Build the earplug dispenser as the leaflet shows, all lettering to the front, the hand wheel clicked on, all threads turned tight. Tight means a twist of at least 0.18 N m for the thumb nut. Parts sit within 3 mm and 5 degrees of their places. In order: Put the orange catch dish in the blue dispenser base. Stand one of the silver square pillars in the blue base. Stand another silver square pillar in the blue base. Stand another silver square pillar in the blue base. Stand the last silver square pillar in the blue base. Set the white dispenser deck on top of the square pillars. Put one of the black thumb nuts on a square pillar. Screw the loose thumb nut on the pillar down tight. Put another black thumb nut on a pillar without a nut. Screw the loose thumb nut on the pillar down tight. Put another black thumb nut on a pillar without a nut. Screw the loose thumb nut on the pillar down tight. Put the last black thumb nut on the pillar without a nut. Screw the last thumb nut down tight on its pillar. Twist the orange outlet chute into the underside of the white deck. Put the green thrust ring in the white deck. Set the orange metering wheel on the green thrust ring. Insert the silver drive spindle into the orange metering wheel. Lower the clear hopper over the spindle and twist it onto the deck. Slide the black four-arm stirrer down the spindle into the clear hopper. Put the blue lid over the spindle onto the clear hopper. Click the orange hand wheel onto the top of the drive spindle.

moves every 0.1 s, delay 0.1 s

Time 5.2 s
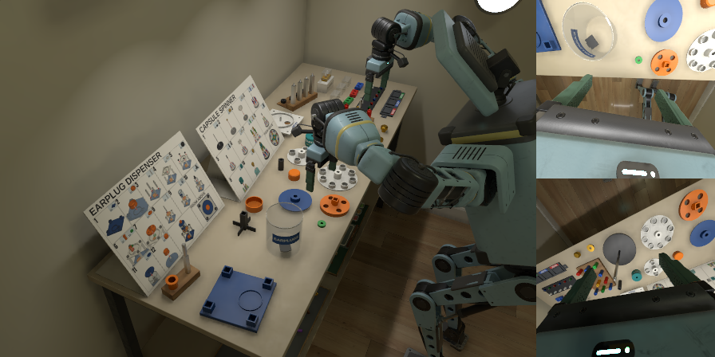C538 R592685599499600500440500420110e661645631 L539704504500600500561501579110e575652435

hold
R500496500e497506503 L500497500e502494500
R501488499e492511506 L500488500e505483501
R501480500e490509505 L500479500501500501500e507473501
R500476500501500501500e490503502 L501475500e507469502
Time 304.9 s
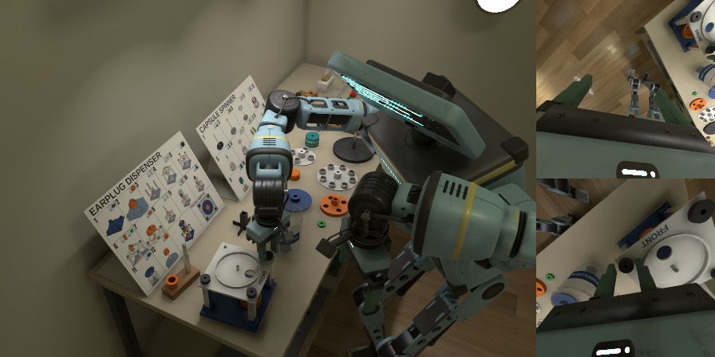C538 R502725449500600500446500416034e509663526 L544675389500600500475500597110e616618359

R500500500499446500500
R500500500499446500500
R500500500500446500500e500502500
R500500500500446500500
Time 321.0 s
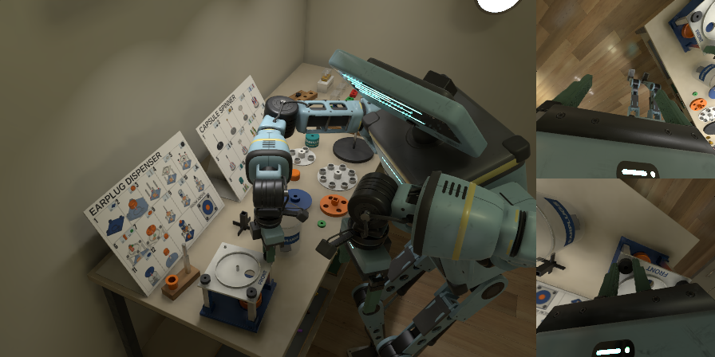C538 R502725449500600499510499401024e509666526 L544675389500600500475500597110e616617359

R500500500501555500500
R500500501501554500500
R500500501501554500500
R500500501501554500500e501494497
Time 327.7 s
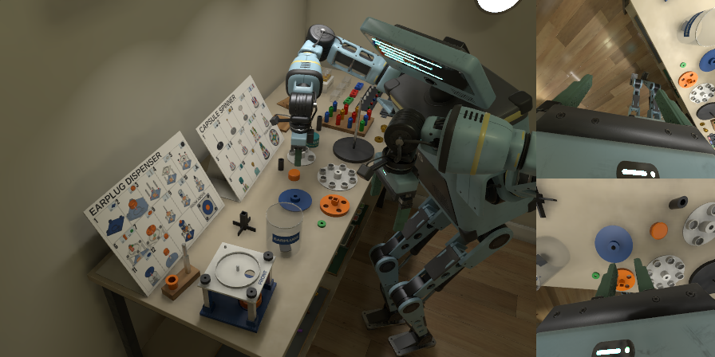C538 R528723555500600500510500599030e545651628 L570675445500600500476500597110e642618415

R500500499 B471467500
B473469500
B476472499
B479475499
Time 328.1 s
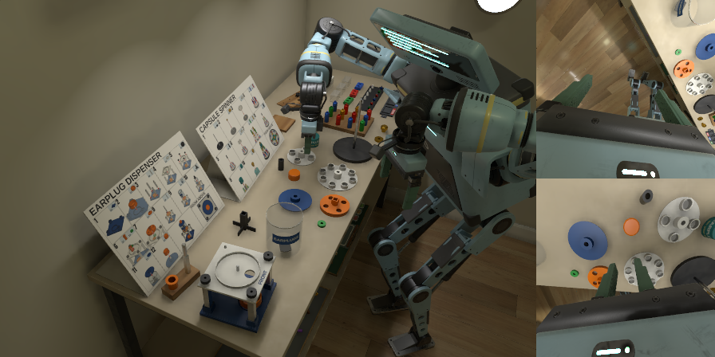C538 R535723570500600500510500599030e551651640 L578675459500600500476500597110e649618427

B482478500
B485482500
B488487500
B492492500
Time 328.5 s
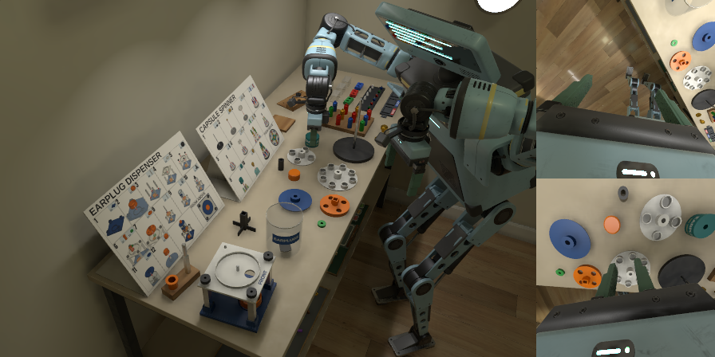C538 R541723581500600500510500599030e558651654 L583675471500600500476500597110e655618440

B496496500
hold
hold
hold
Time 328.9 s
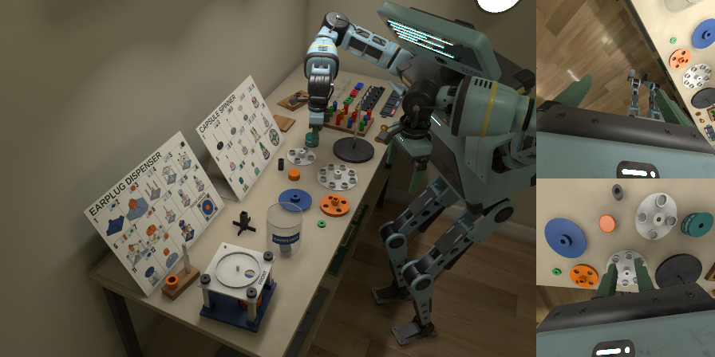C538 R541723582500600501510499599030e558651655 L584675471500600500476500597110e656618441

hold
R500500502
R500501508500496500500
R500501517500492500500
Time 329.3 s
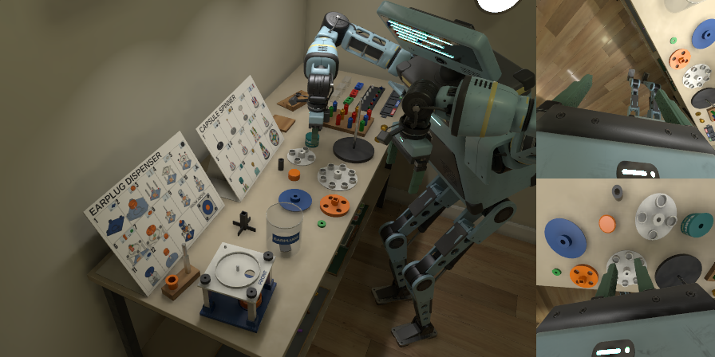C538 R541723583500600501508499600030e559651656 L584675471500600500476500597110e656618441

R499502529500488500500
R499503538500484500500
R499503541500482500500
R499503542500481500500
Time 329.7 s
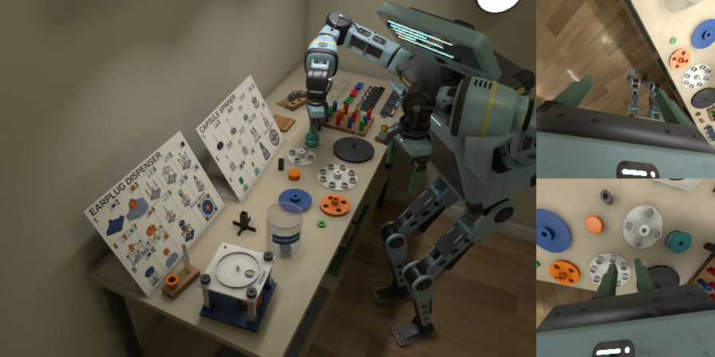C538 R541724598499600500486500599030e565655669 L584675472500600500476500597110e656618441

R499503541500481499500e523509532
R500503542500481499500e525510531
R499503541500482500500e526513530
R499504541500482500500e527513528
